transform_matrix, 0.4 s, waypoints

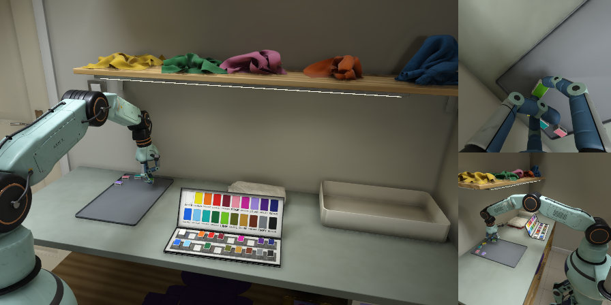R 680 -21 868, 6 -17 -98, -35 92 -17, 34, tips 0 28 102, 21 11 147, -20 12 147. Base. Camera -494 -592 1476, 91 20 -36, 22 -98 2
matrix: -0.935 -0.351 0.056 0.680 -0.355 0.920 -0.165 -0.021 0.006 -0.174 -0.985 0.868; gripper: 0.034; thumb: 0.000 0.028 0.102; index: 0.021 0.011 0.147; middle: -0.020 0.012 0.147
base: 0.000 0.000 0.000

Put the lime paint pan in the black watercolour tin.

matrix: -0.964 -0.263 0.038 0.543 -0.265 0.949 -0.170 -0.111 0.009 -0.174 -0.985 0.880; gripper: 0.019; index: 0.010 0.011 0.143; middle: -0.010 0.011 0.143
